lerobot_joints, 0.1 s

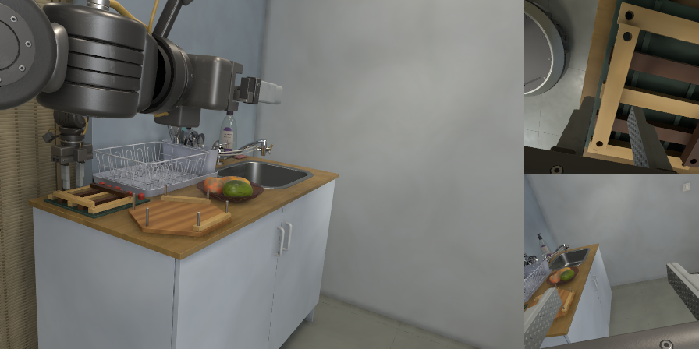R joints 97 70 -106 111 5 18 -93, 587 -252 1288, 52 85 -8, 85 -52 0, 110. L joints 71 103 -114 132 -53 -23 75, 168 518 931, 1 0 -100, 57 82 1, 36. Torso joints 858. Base. Camera 569 -764 1311, 13 96 -24, 99 -11 9
{"right_j1.pos": 97.0, "right_j2.pos": 69.8, "right_j3.pos": -106.4, "right_j4.pos": 110.9, "right_j5.pos": 4.5, "right_j6.pos": 17.6, "right_j7.pos": -92.6, "right_grip.pos": 100, "left_j1.pos": 70.8, "left_j2.pos": 102.9, "left_j3.pos": -113.6, "left_j4.pos": 132.0, "left_j5.pos": -53.2, "left_j6.pos": -23.5, "left_j7.pos": 75.2, "left_grip.pos": 32, "t1.pos": 857.9, "forward.pos": 0.0, "left.pos": 0.0, "turn_left.pos": 0.0}

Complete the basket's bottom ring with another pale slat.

{"right_j1.pos": 97.1, "right_j2.pos": 70.0, "right_j3.pos": -106.4, "right_j4.pos": 111.2, "right_j5.pos": 4.5, "right_j6.pos": 17.5, "right_j7.pos": -92.7, "right_grip.pos": 100, "left_j1.pos": 70.4, "left_j2.pos": 102.5, "left_j3.pos": -114.6, "left_j4.pos": 131.4, "left_j5.pos": -51.7, "left_j6.pos": -23.9, "left_j7.pos": 74.4, "left_grip.pos": 32, "t1.pos": 857.8, "forward.pos": 0.0, "left.pos": 0.0, "turn_left.pos": 0.0}
